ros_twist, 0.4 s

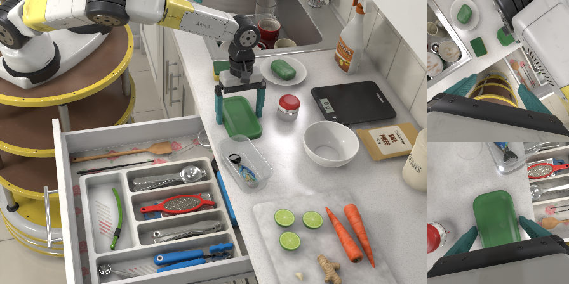R 718 24 158, 13 -12 -98, -67 -74 0, 110. L 510 55 423, 0 0 -100, 0 -100 0, 110. Camera 1179 -1044 1254, -31 62 -72, 86 51 6

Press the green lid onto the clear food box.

right_twist: {linear: {x: 0.000, y: 0.001, z: 0.000}, angular: {x: 0.00, y: 0.01, z: 0.00}}
right_gripper: {position: 0.070}
left_twist: {linear: {x: 0.000, y: 0.000, z: 0.000}, angular: {x: 0.00, y: 0.00, z: 0.00}}
left_gripper: {position: 0.110}
